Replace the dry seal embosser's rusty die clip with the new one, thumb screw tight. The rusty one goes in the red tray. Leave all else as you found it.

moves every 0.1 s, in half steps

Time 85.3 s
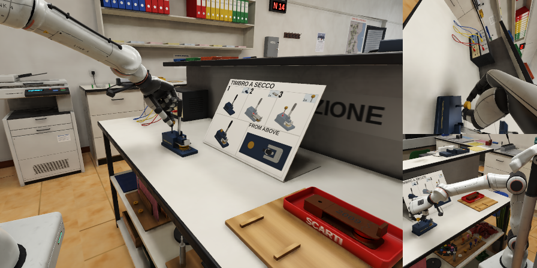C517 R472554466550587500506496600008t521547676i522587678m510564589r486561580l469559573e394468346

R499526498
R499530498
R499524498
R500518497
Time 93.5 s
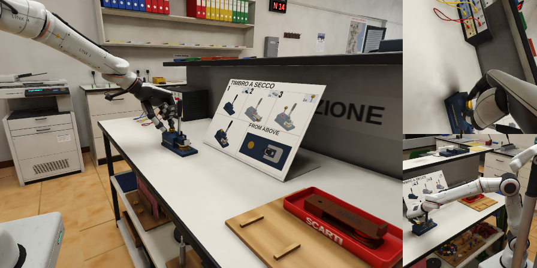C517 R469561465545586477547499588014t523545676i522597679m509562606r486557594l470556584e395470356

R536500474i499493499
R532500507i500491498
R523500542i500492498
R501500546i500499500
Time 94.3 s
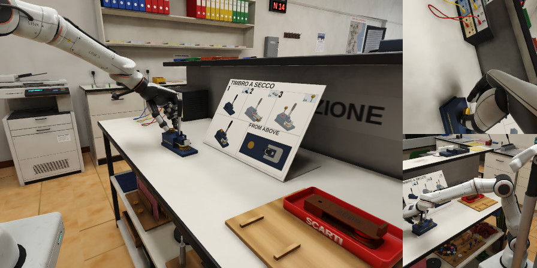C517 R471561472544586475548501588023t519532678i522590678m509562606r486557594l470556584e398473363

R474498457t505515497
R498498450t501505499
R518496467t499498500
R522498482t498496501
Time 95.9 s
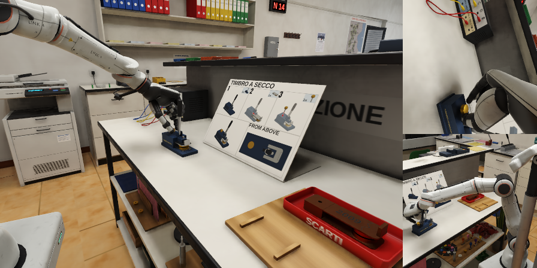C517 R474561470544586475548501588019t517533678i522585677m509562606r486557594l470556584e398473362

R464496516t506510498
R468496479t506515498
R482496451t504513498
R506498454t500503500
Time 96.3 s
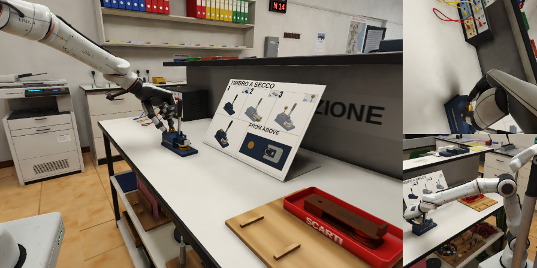C517 R468561467545586476548500588010t523545676i522590678m509562606r486557594l470556584e395471358

R527498468t499498500
R535500470t498496501
R533502481i500493499
R530500518i500492498
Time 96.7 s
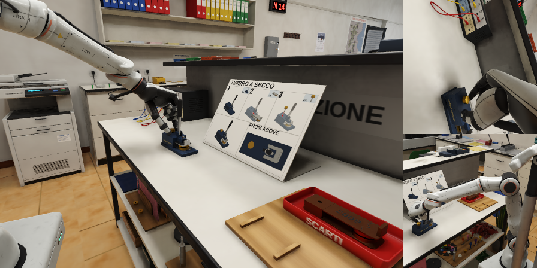C517 R474561462544586476547500588014t522542677i522593679m509562606r486557594l470556584e396470355

R518498546i500495499
R493500542i499500500
R473498527
R464496526i500501500
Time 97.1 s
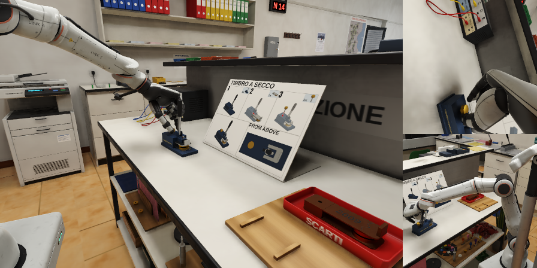C517 R474561470544586475548501588022t516533678i521590678m509562606r486557594l470556584e398473362

R464496516t507510498
R468496479t507515497
R482496451t504512497
R506496454t500502500
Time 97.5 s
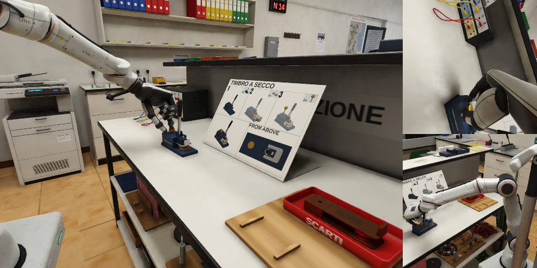C517 R468561467545586476547500588010t523545675i522590678m509562606r486557594l470556584e395471358

R527498468t498498501
R537502469t498496501
R535502480i499493499
R530500518i500492499
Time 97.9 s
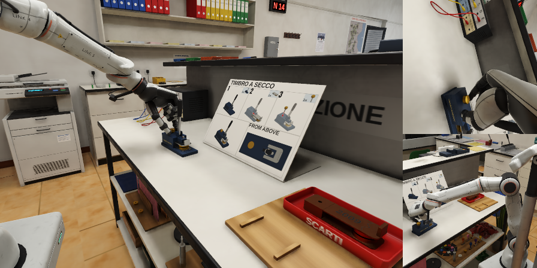C517 R474561462544586476547500588014t522542676i522593678m509562606r486557594l470556584e396470355

R517498547
R493500542i500499500
R473498527i500501500
R464496526t504507499
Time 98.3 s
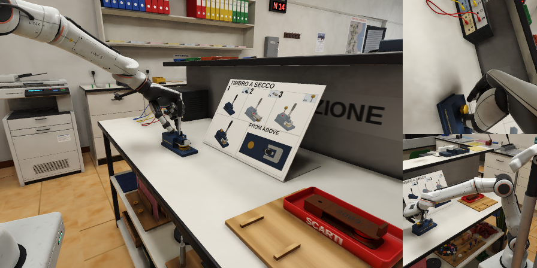C517 R474561470544586475548501588022t516533677i522590678m509562606r486557594l470556584e398473362

R463496514t507512499
R466496480t507516498
R482496451t504513498
R506496454t501503499
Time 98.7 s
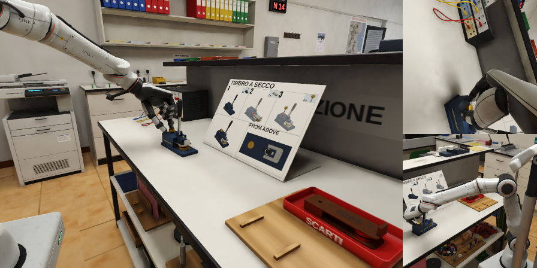C517 R467561467545586476547500588009t523546676i522590678m509562606r486557594l470556584e395471358

R527498468t499497500
R537500469t498495501
R531502475i500493499
R521500502i500492499
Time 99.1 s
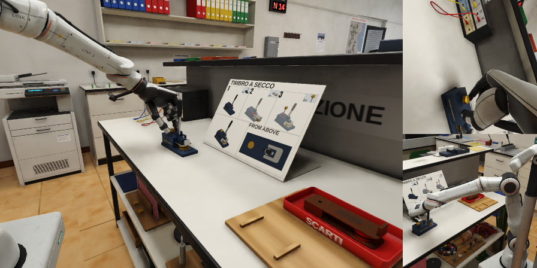C517 R474561462544586476547500588014t522542676i522594679m509562606r486557594l470556584e396470355

R507498527i500494499
R492498526i500499499
R482498513i500501500
R485496506
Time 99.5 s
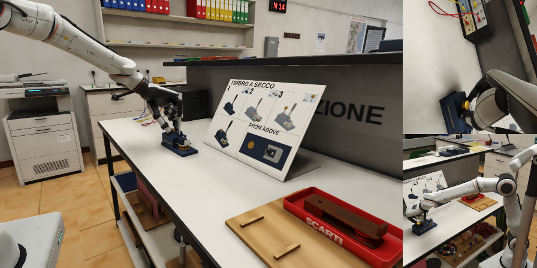C517 R473561467544586476548501588013t522542677i522589678m509562606r486557594l470556584e397471359

R492498503
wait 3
Rt499501500
hold
hold
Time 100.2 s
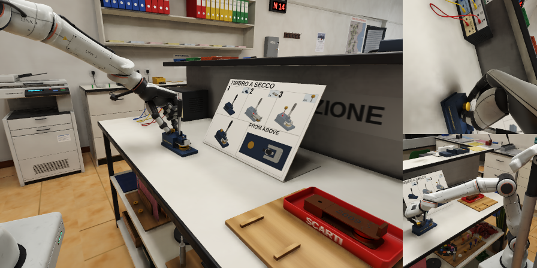C517 R472561467544586476548500588014t521541677i522590678m509562606r486557594l470556584e397471359

R485498503
R473498507
R475498496
R486498481
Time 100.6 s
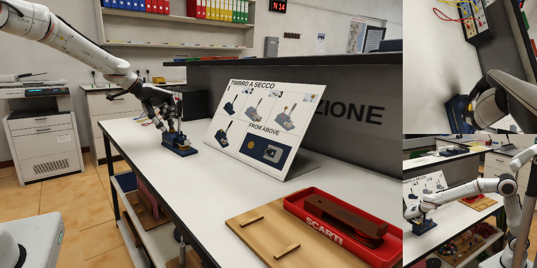C517 R468561467545586476548500588013t521542677i522590678m509562606r486557594l470556584e396471359

R506498474
R524498475i499500500
R535500470t501500500
R536500471
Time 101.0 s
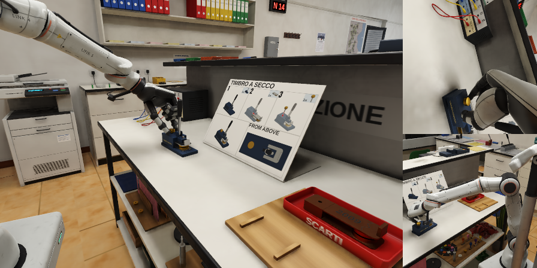C517 R472561463545586476547500588016t521542677i521597679m509562606r486557594l470556584e396470355

R531500505i500491498
R523500542i500493498
R501500546i500499500
R478500531
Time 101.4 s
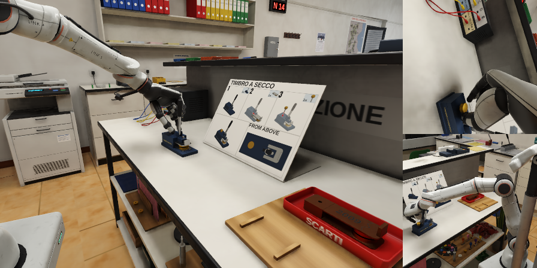C517 R475562469544586475548501588018t517537677i522590678m509562606r486557594l470556584e399472361

R467496526t503504499i500502500
R462496522t507508499
R463494492t510513498
R472496458t507516497
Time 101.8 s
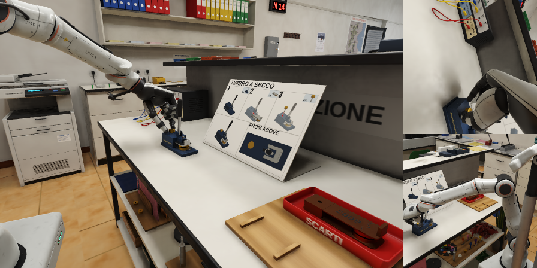C517 R468561470545586476547500588013t522542676i522591678m509562606r486557594l470556584e397472361

R498498450t502506499
R521498465t499499500
R535500470t498496501i499499500
R538502470i499495500
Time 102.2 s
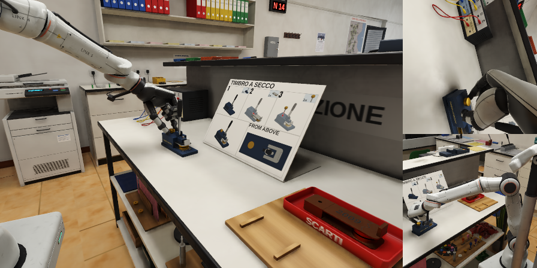C517 R472561463545586476547500588016t522543676i521598679m509562606r486557594l470556584e396470355

R527500493i500491499
R511498522500496500500i500493499
R494500526499478498500i500498499
R481500511500460500500i500501500
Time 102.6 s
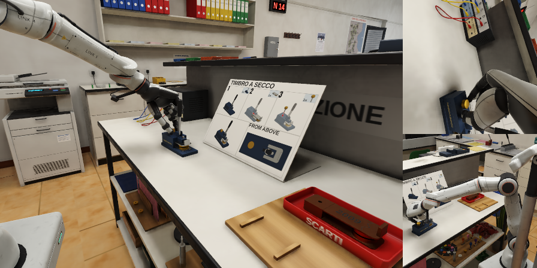C517 R474561466547586480537501593013t521542677i522589678m509562606r486557594l470556584e397471357

R482498498501456502500
R489498495503458500500
R496498495503468500500
R499498496
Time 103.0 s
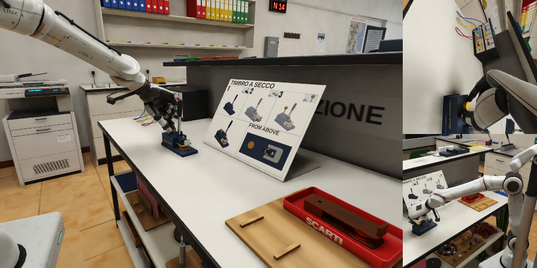C517 R472561467551586494511501599013t522542677i522590678m509562606r486557594l470556584e396469350

hold
hold
hold
hold
R502498499t500505500i500495500
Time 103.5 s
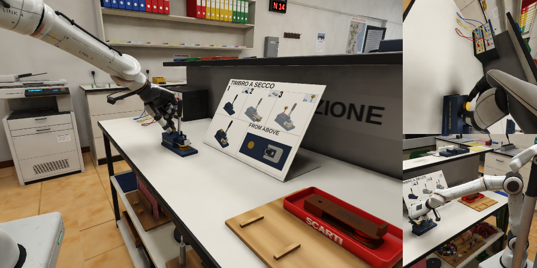C517 R472561467550586494511500599013t521542677i522590678m509562606r486557594l470556584e396469350

R502500499
R502500499t499500500i500495500
Rt500501500i500499500
Rt502519494i503483494m500500497r500500498l500500499
Rt504537486i506467486m500499495r500500496l500500496
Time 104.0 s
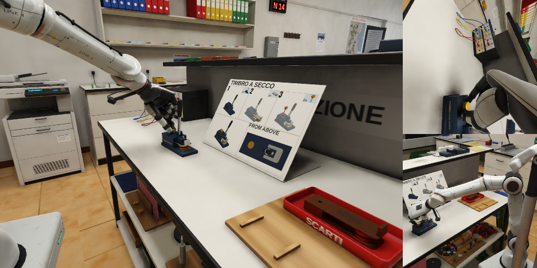C517 R472561467550586494511500599011t521542677i522586678m509562606r486557594l470556584e396469350

Rt506549478i509456477r500500496l501500496
R499500498500502500500m500500495r500500496l501501496
R500500500500510500500m500500495r500500496l501501497
R500500500500522500500r500501496l501501497
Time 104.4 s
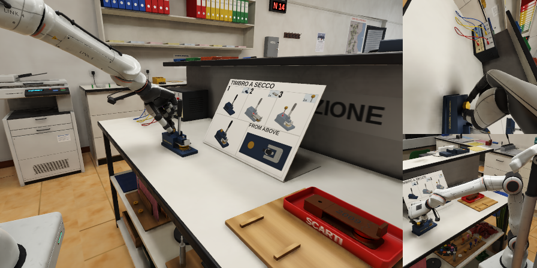C517 R472562467550586492515500599007t521545676i522584677m509562599r486557588l470557579e396469351

R500500503500534500500m500500496r500501496l500501497
R501500504499542498500m500500496r500501496l500501497
R502498503499550498500
R504498502497556500500t510548478i508459479m500500496r499501496l500501497
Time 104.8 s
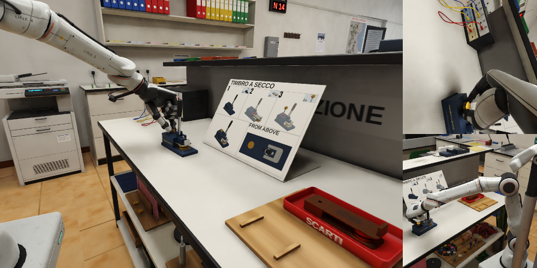C517 R472562467545587479543499590007t518545676i523583677m509562594r486558583l470558575e397471357

R504498502497558500500
R504498502496554498500t511549478i508459480m500501496r499502498l500501498
R502498499496534498500
Rt513549477i507460480m500501498r500502499
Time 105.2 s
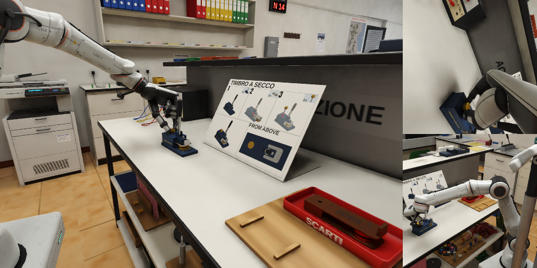C517 R472561468535587465571499570007t516544676i523582677m509563590r486559580l469559573e398475368

hold
R499498496t515550477r500502499
Rt511538486i505469487r500501499
Rt504514497i502489497r499500500
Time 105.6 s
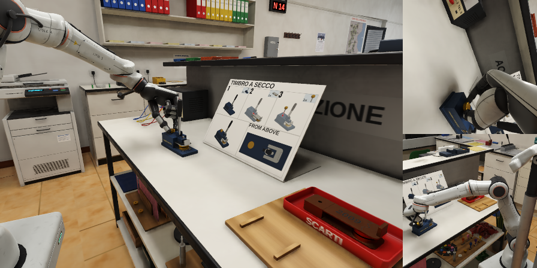C517 R472562468536586464572499570008t516544676i523583677m509564589r486561580l469559573e398475369

R501496494t500499500i500501500r500499500
R501496494t500499500
Rt500499499i500501499
Rt500498499i500501499
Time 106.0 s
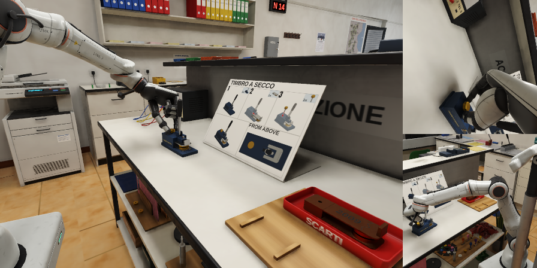C517 R472561467535586463572500569012t516542676i523586677m509564589r486560580l469559573e399475369

Rt501494500i500505500m500499503r500499502l500499502
Rt503490500i499514501m500500503r500496504
R499494498t504489500i498518501m500499510r500498508l501497507
R498474501t503493500i498511501l501498504
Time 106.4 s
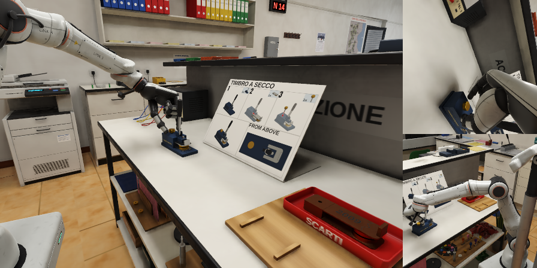C517 R472561467535586463572500569030t520531676i522602678m509562596r486557586l469557577e399476369

R495448504500502500500t502498500i499503500m500500509r500500504
R480420507504506502500m500500507r500500503l501498504
R465404510506512505500i500499500m500499505r500500503
R445404505511524509500m500500502r500500503
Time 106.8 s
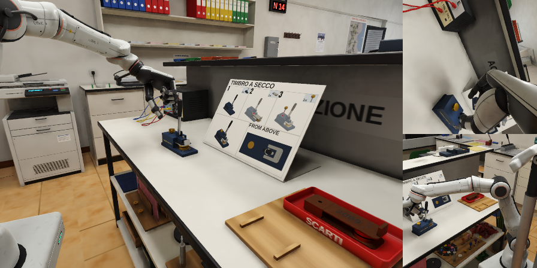C517 R467543469530588465577499564030t521531676i521603678m509562605r486557591l470554582e397475368

R429422497515534511500m499500501r500500503l500500502
R433438492515534511500r500500503l500501502
R450454492510528510500m500500501
R472476495505516506500
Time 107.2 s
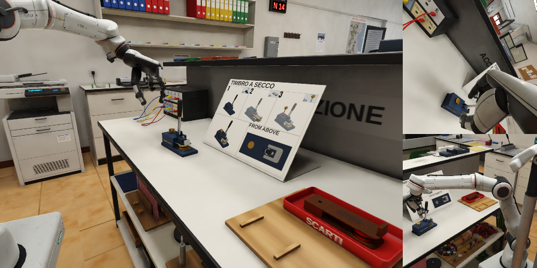C517 R454531469517594470589499545030t521531676i522603678m509562605r486557594l470555584e394474367

hold
hold
hold
R500498497
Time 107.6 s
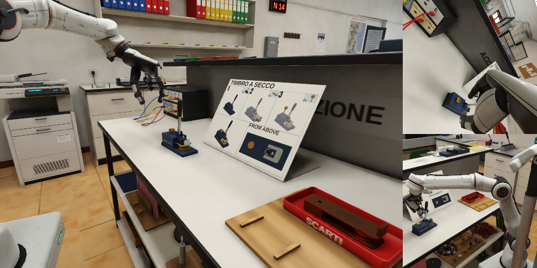C517 R453531469516594469590500545030t521531676i522603678m509562605r486557594l470555584e394474368

hold
hold
hold
hold
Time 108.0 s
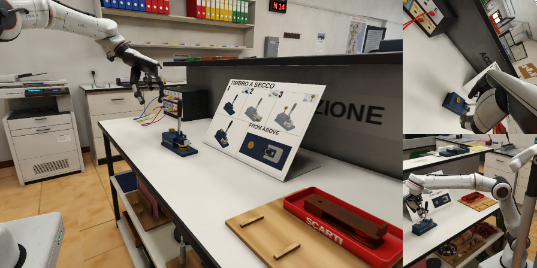C517 R453531469516594469590500545030t521531676i522603678m509562605r486557594l470555584e394474368

hold
hold
hold
hold
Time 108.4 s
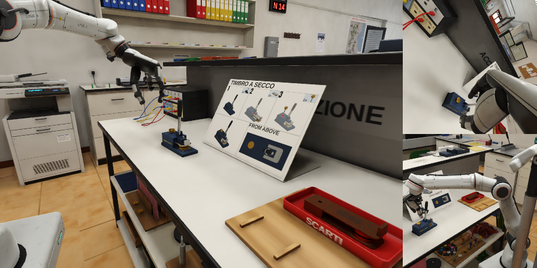C517 R453531469516594469590500545030t521531676i522603678m509562605r486557594l470555584e394474368

done
